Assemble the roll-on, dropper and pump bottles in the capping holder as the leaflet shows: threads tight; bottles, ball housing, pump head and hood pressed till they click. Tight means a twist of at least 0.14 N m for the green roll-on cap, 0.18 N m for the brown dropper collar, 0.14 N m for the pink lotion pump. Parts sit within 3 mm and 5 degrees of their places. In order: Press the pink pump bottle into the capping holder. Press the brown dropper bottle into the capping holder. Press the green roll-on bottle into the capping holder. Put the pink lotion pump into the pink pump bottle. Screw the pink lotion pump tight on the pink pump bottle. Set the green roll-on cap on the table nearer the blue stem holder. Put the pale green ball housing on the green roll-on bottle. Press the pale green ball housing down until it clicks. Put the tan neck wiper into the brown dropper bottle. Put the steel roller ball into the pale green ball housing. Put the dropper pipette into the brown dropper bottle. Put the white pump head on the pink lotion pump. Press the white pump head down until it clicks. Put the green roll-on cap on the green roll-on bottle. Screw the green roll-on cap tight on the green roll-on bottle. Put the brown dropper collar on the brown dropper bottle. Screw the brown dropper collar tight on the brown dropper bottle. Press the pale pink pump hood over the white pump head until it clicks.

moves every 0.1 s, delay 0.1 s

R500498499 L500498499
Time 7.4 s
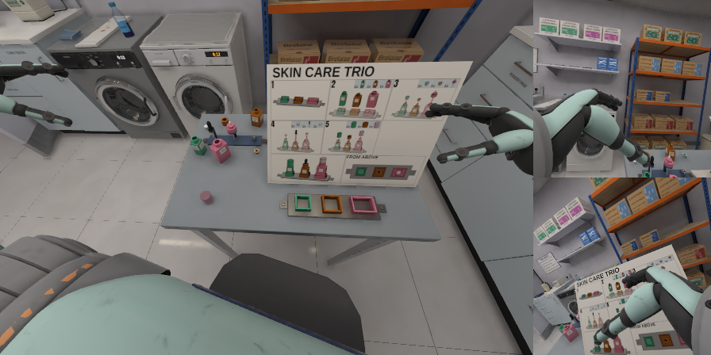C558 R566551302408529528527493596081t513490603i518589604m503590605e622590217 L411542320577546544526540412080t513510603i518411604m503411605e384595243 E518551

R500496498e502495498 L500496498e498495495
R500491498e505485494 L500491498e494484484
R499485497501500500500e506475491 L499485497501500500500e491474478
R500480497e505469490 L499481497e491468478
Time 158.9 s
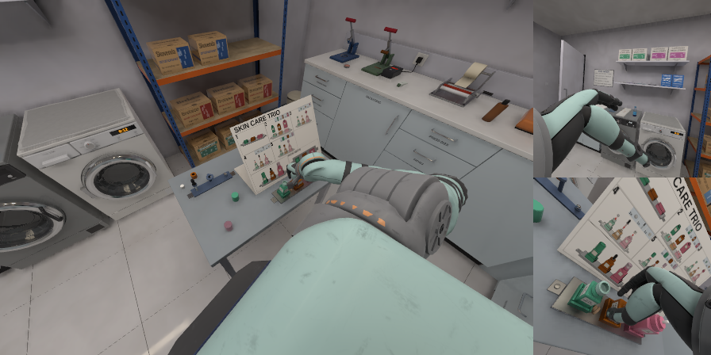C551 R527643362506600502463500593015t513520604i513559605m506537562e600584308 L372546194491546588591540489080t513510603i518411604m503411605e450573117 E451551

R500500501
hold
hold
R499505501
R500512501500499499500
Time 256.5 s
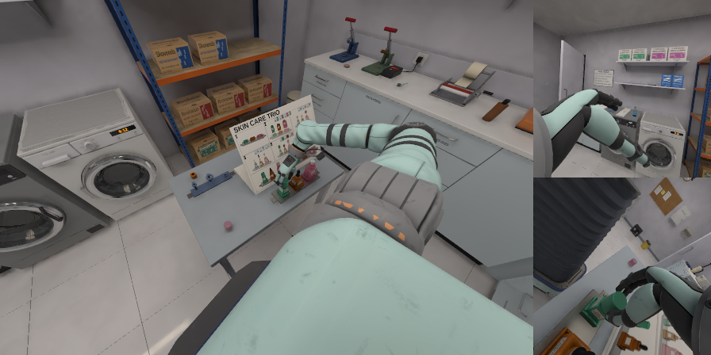C551 R519640359499600500431499428034t512516604i520563605m505563605e587569334 L372546194490546588591540489080t513510603i518411604m503411605e449572116 E451551

R499498501500457499500t500505500i500496500m500495500
R500498501501469499500
R501499500501483499500t500505500i500496500m500495500
R501499500500494499500t500504500i500501500m500495500
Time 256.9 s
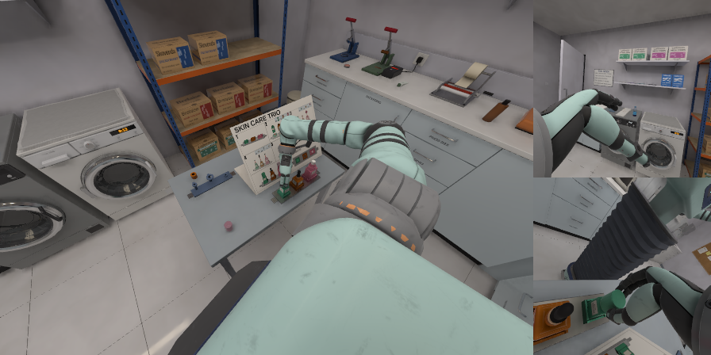C551 R519640359499600500481500402027t512520604i520560605m505558605e576573342 L372546194491546588591540489080t513510603i518411604m503411605e450572116 E451551

Rt500501500i500501500m501500500
Rt501506499i500497500m500498499
R501499500500502500500t501511497i499494499m500495498
R501499500500513500500t501508498i499495499m500495498
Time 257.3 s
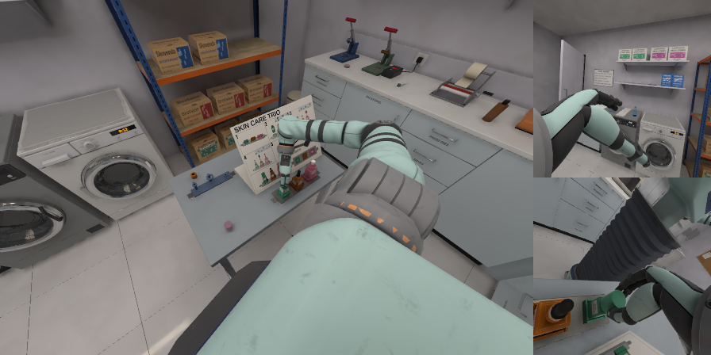C551 R519640359500600500483500401025t512521605i520560605m506558605e574573342 L372546194491546588591540489080t513510603i518411604m503411605e450572116 E451551

R501499500500526500500t501510497i499495499m500495498
R501499499500539500500t502511497i499494499m500494498
R501499499500548500500t503514497m499493498
R501499499500552500500t503516496i499493499
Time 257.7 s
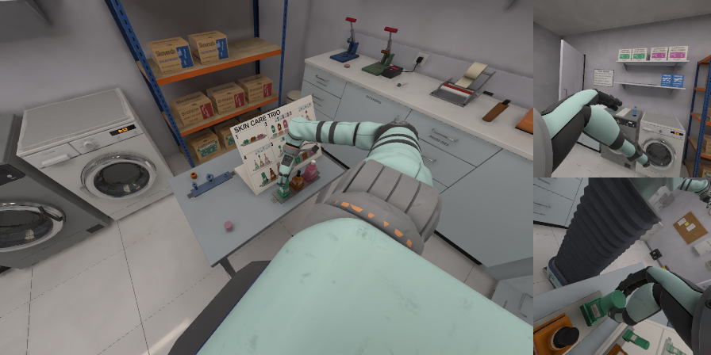C551 R520640359500600500442500419023t511522604i520558605m506556605e581571338 L372546194491546588591540489080t513510603i518411604m503411605e450572116 E451551

R501499499500553500500t504518494i499493498m500492497
R500499499501553500500t504519494i499492498m500492497
R500499499501551500500e516466490
R500499499500540501500
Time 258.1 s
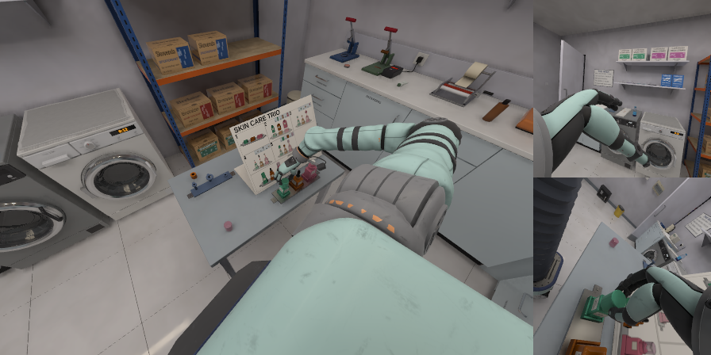C551 R520640359501600500401501484022t511523604i520558605m505556605e593563330 L372546194490546588591540489080t513510603i518411604m503411605e449572116 E451551

R499499499500528501500
R499499499500522500500e489470512
R498499497499520501500e502495498
R498499497499521501500
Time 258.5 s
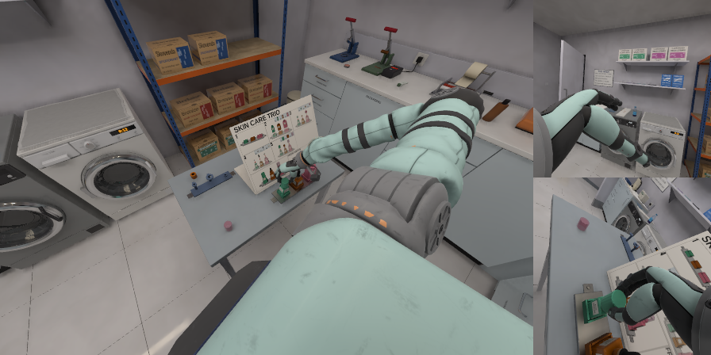C551 R520640359501600500403501526022t511522604i520558605m505556605e592548332 L372546194490546588591540489080t513510603i518411604m503411605e450572116 E451551

R498499497500531500500
R499499498501544500500t507519494
R499499499501552500500
R498499499501554500500
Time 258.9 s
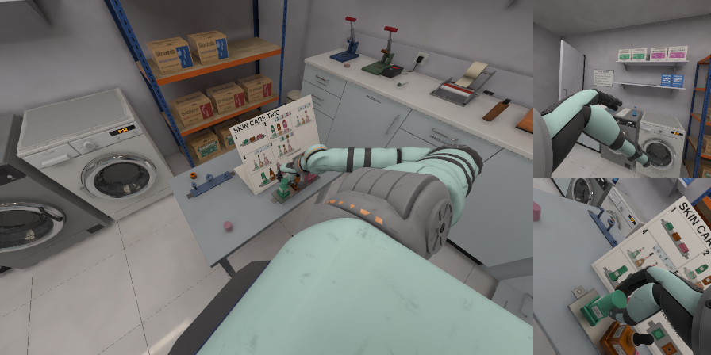C551 R520640358500600499430501571022t511523604i520558605m505557605e600570317 L372546194490546588591540489080t513510603i518411604m503411605e449572116 E451551

R497499499501554500500
R496499500500553500500
R496499501500553500500
R497498501501553500500
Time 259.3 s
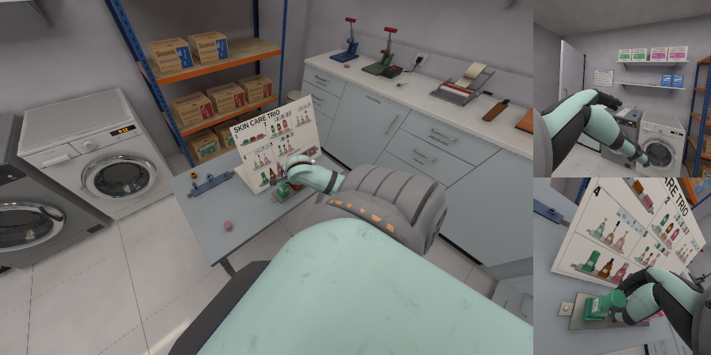C551 R520640359500600499492501600022t512523604i520559605m505556605e589601303 L372546194490546588591540489080t513510603i518411604m503411605e449572117 E451551

R497498502501553500500
R497498502500552499500
R497499501499546499500
R497499501500538499500t505516495i499493498m500494498
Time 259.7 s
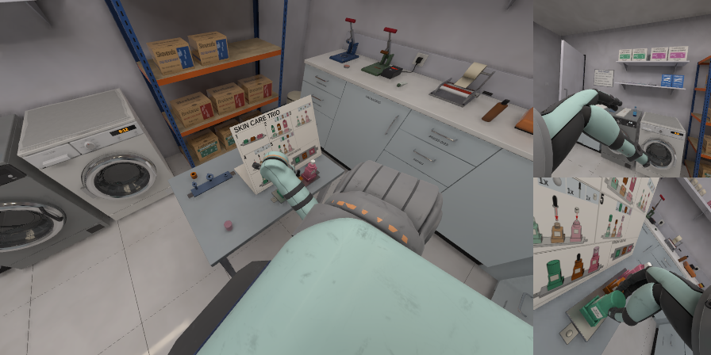C551 R520640359499600500571501570022t512522604i520558605m505556605e553624292 L372546194490546588591540489080t513510603i518411604m503411605e450572117 E451551

R498499501500523499500t502507499i500497499m500497499
R498499501500509499500t500499500i500499500m500499500
Rt500498500i500501500m500500499
Rt500497500m500501500
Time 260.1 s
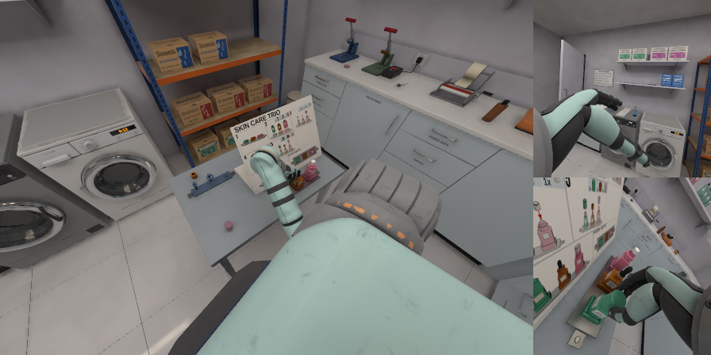C551 R520640358500600500588500547024t511521604i520559605m505557605e533626288 L372546194491546588591540489080t513510603i518411604m503411605e450572117 E451551

Rt500497500i500502500m500502500
Rt500495500i500504500m500504500
Rt500496500
Rm500503499
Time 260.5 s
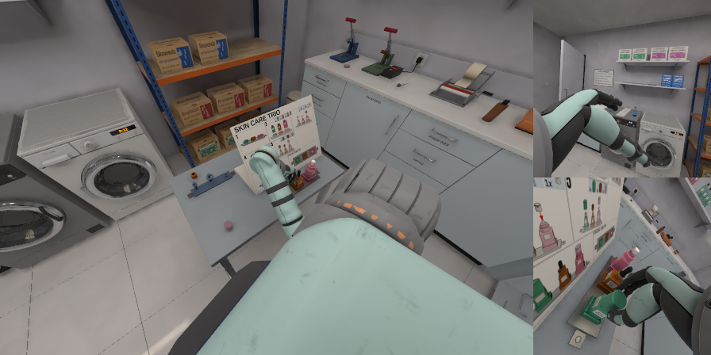C551 R519640358500600500588500547031t511518604i520562605m504561605e532626288 L372546194491546588591540489080t513510603i518411604m503411605e450572117 E451551

Ri500499500
R501499501500499501500m500499500
R501499502500489501500t501499500m500499500e522501504
R501499502500476500500m501500501
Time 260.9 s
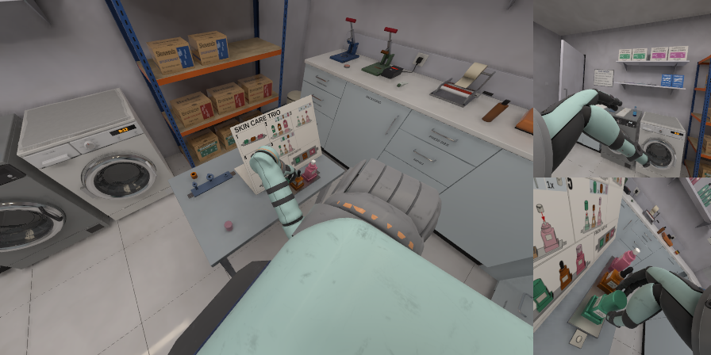C551 R519640359499600500587500550034t511516604i520562605m504562605e533626288 L372546194491546588591540489080t513510603i518411604m503411605e450572117 E451551

R502499501500462500500t501500500e573490513
R502499501500452500500
R502500500499448500500
R502500500499446500500e592440533
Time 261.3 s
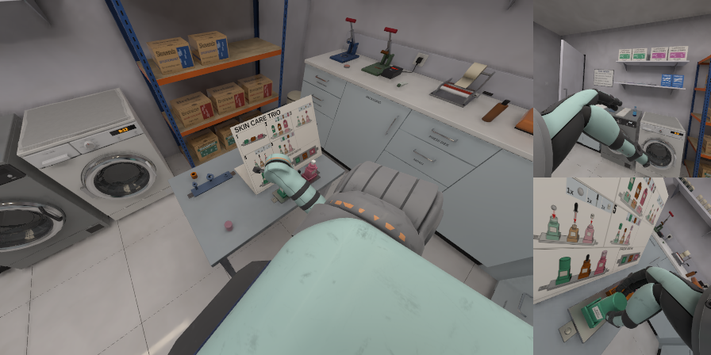C551 R520640359501600501544499590034t512515604i520562605m505562605e562621294 L372546194491546588591540489080t513510603i518411604m503411605e450572117 E451551

R501499500499446501500
R499499500499446501500
R499498501499446501500
R499498501499446501500
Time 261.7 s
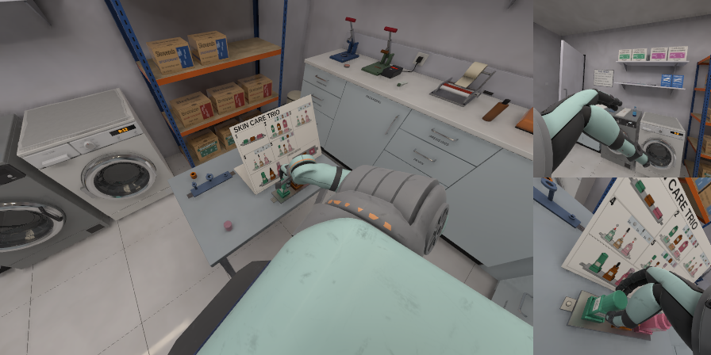C551 R519640358501600500465500594034t512516604i520562605m505562605e593594307 L372546194491546588591540489080t513510603i518411604m503411605e449572117 E451551

R499498501499447501500
R498499501499449501500e489411554
R498498502500460501500
R498497503500476501500
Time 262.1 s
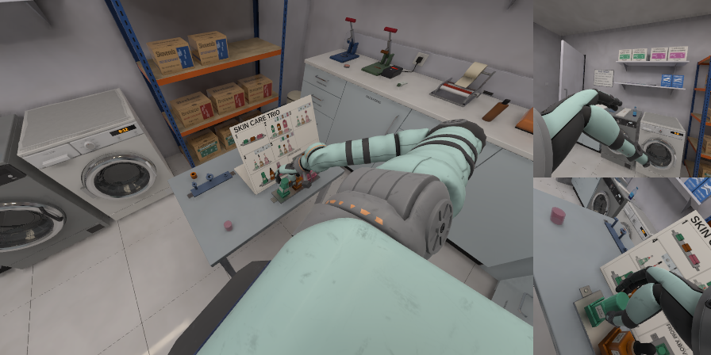C551 R519641358501600499410501543034t512516604i520562605m505562605e598560324 L372546194490546588591540489080t513510603i518411604m503411605e449573117 E451551

R500498504500485501500e473462526
R502497504501488500500e488484510
R501497502501487500500e506508495
R500498499500486500500
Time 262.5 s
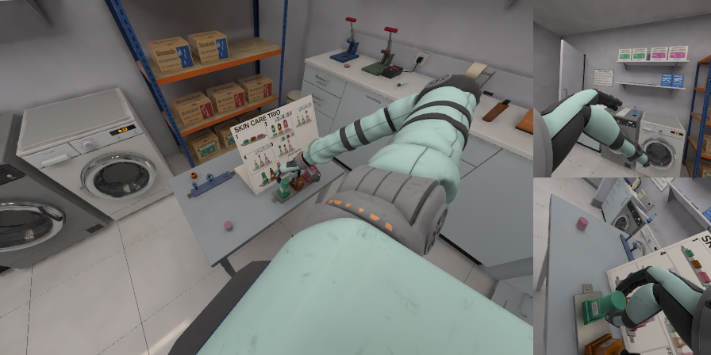C551 R520640359500600500403500523034t512516604i520562605m505562605e589543335 L372546194491546588591540489080t513510603i518411604m503411605e450572116 E451551

R500498499499486500500
R499499500499485500500
R499499501500474500500
R499499501500458500500
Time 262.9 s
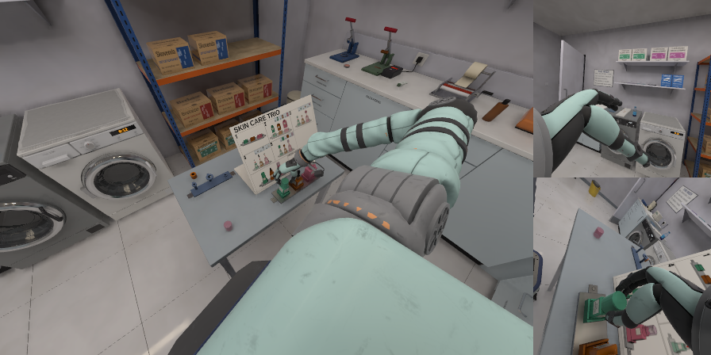C551 R520640359500600500400500497034t512516604i520562605m505562605e592553332 L372546194490546588591540489080t513510603i518411604m503411605e449572117 E451551

R498499501500449500500
R498499501500447500500
R499499501500447499500
R499499501500448499500t501501501i500498500m500498500
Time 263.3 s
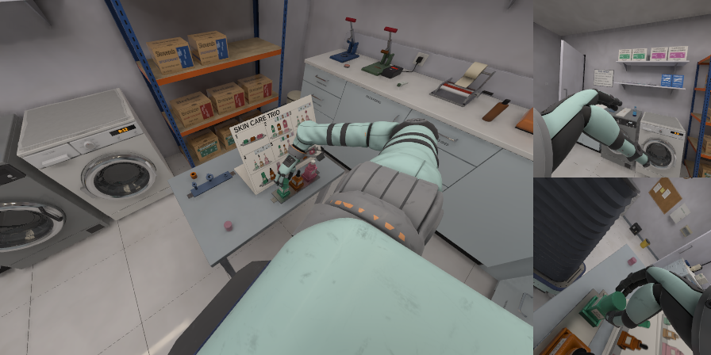C551 R519640359499600500430499429034t512516604i520562605m505562605e587567335 L372546194490546588591540489080t513510603i518411604m503411605e449572116 E451551

R499498501500456499500t501504501i500495500m500495500
R500498500500467499500t501505500i500495500m500495500
R501499500501481498500t500506500i500495500m500495500
Rt500506500i500499500m500495500
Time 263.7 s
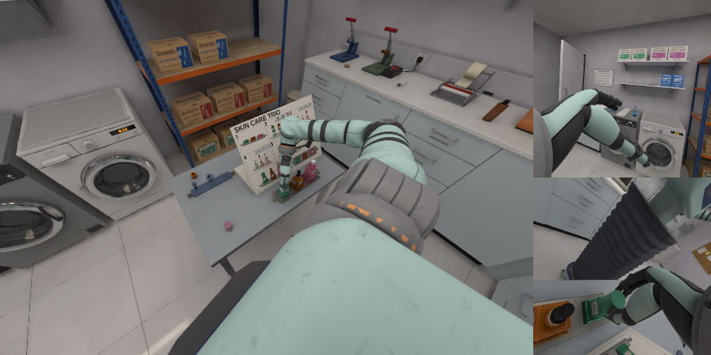C551 R519640359499600500481499402027t513519605i520559606m505558605e576572342 L372546194491546588591540489080t513510603i518411604m503411605e450572116 E451551

Rm500497500
Rt501506499i499495499m500497499
R500499501500501500500t501512496i499491498m500494497
R500499500500511500500t502516494i499489497m500492496
R501499500500525500500t501515496
